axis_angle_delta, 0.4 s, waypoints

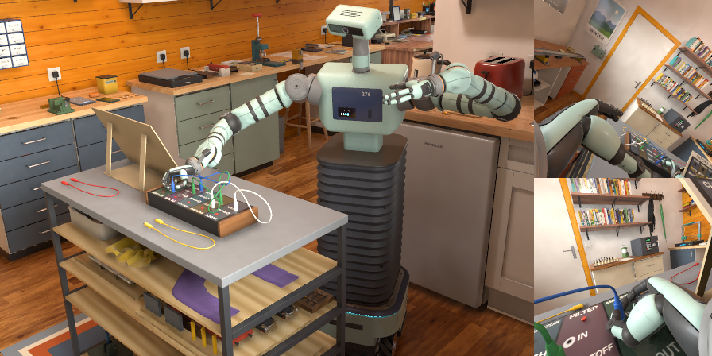R 651 -488 54, 82 22 -52, 34 -93 14, 1, tips 21 28 90, 16 47 92, 6 38 53. L 515 186 379, -3 -98 -18, -99 1 13, 81, tips 13 10 103, 18 -89 104, 3 -89 105. Base. Camera 2167 454 748, -87 -35 -35, -36 93 -4

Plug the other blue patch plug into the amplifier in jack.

right position: -2.1 -0.4 1.0; rotation: 0.50 0.30 0.81 0.6; gripper: 0.6; thumb: 0.0 -0.3 0.0; index: 0.0 0.3 0.0; middle: 0.0 0.0 0.0
left position: 0.0 0.0 0.0
base: 0.0 0.0 0.0
